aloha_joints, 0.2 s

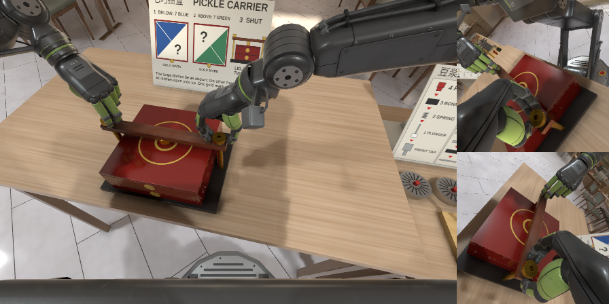R joints 118 29 -111 118 98 -38 17, 380 20 155, 0 -1 -100, 34 94 -1, 34, tips 15 22 124, 23 71 126, 6 72 125, -10 41 66, -21 39 59. L joints 103 55 -103 79 135 -96 -98, 440 292 153, -1 -1 -100, 54 84 -2, 6, tips -1 -40 118, 25 -62 125, 6 -60 124, -10 -43 56, -22 -42 51. Torso joints 368. Base. Head 0 55. Camera 95 0 505, 57 0 -82, 0 -100 0
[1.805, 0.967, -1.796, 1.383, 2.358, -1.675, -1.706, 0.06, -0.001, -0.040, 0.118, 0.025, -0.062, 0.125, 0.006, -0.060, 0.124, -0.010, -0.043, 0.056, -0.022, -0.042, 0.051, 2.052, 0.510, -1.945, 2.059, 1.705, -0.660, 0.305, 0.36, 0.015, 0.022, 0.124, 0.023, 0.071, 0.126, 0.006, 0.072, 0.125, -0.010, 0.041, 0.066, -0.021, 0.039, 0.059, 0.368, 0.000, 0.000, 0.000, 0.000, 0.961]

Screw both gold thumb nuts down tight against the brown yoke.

[1.808, 0.970, -1.796, 1.381, 2.356, -1.682, -1.708, 0.00, 0.016, -0.058, 0.113, 0.021, -0.044, 0.119, 0.005, -0.048, 0.119, -0.011, -0.043, 0.056, -0.021, -0.041, 0.052, 1.816, 0.539, -1.704, 1.940, 1.891, -0.868, -0.215, 0.36, 0.015, 0.022, 0.124, 0.023, 0.071, 0.126, 0.006, 0.072, 0.125, -0.010, 0.041, 0.066, -0.021, 0.039, 0.059, 0.368, 0.000, 0.000, 0.000, 0.000, 0.960]
